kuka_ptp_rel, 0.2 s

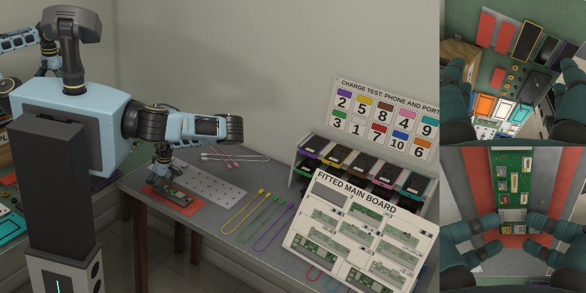R joints 70 50 -113 117 -122 59 97, 343 -159 864, 3 8 -100, -94 35 0, 24, tips 19 -20 109, 19 20 109, -19 20 109, -19 -20 109. L joints 116 73 -102 113 102 -98 130, 418 320 1177, 0 0 -100, 0 -100 0, 112, tips 19 66 131, 19 -66 131, -19 -66 131, -19 66 131. Torso joints 820. Base. Camera -1015 -670 1982, 83 18 -53, 25 -96 7

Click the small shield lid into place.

R: PTP_REL {A1 0.14, A2 0.24, A3 0.01, A4 0.46, A5 -0.03, A6 0.20, A7 0.14}
R: GRIP(23.2)
R: SET_ring({ring_x 0.0, ring_y -0.2, ring_z 1.1})
